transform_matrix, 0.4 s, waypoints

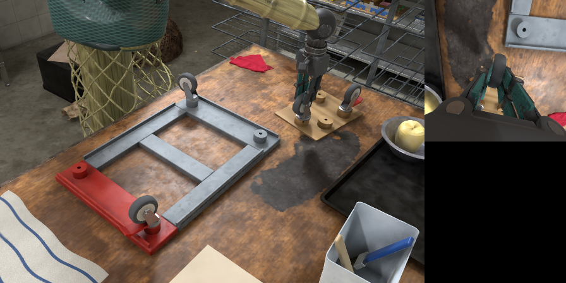R 894 -215 180, 0 0 -100, -93 38 -1, 21. Base. Camera 1150 -1323 876, -36 69 -63, 87 49 4
matrix: -0.376 -0.927 0.005 0.894 -0.927 0.376 -0.004 -0.215 0.002 -0.006 -1.000 0.180; gripper: 0.021
base: 0.000 0.000 0.000

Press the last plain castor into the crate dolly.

matrix: -0.384 -0.923 -0.004 0.778 -0.923 0.384 -0.004 -0.284 0.005 0.002 -1.000 0.177; gripper: 0.000
